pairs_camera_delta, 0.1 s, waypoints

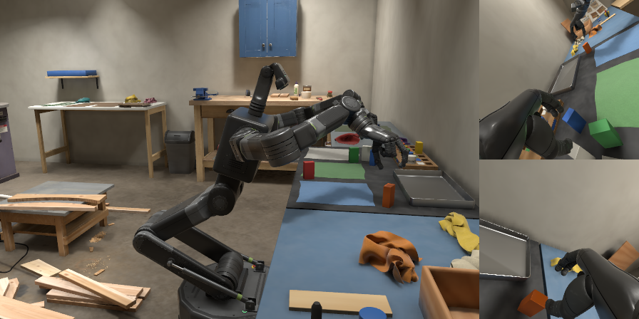R 475 15 1266, 21 97 7, 74 -12 -67, 52, tips 15 13 124, 23 81 126, 6 80 125, -10 40 66, -21 39 60. L 573 -109 1834, 10 99 -5, -28 8 96, 48, tips 15 -15 125, 23 -78 126, 6 -78 126, -10 -40 66, -22 -39 59. Base. Camera 459, -2 -97 -24

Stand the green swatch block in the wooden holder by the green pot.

R: position x=+0 y=-1 z=-1 rotation rx=+0.1 ry=+0.0 rz=+0.0 grip=+1 thumb thumb_x=+0 thumb_y=-1 thumb_z=+0 index index_x=+0 index_y=+0 index_z=+0 middle middle_x=+0 middle_y=+0 middle_z=+0 ring ring_x=+0 ring_y=+0 ring_z=+0 little little_x=+1 little_y=+0 little_z=+0 | L: position x=-34 y=+5 z=-4 rotation rx=-0.2 ry=+5.9 rz=+1.5 grip=-1 thumb thumb_x=+0 thumb_y=+0 thumb_z=+0 index index_x=+0 index_y=+1 index_z=+0 middle middle_x=+0 middle_y=-1 middle_z=+0 ring ring_x=+0 ring_y=+0 ring_z=+0 little little_x=+0 little_y=+0 little_z=+0
